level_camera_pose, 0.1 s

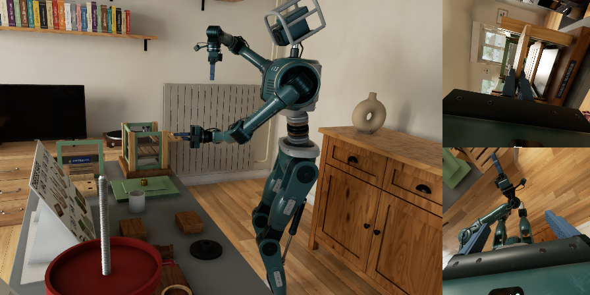R -38 134 1751, 0 100 0, -1 0 100, 110. L -204 432 1693, -98 -1 -18, 0 100 0, 7. Base. Camera 593, 2 27 96, 100 -6 0
R491533688500600500499500600110 L449608673402499482500600500007 B500500500

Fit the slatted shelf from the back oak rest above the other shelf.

L440608669402499482499600500000
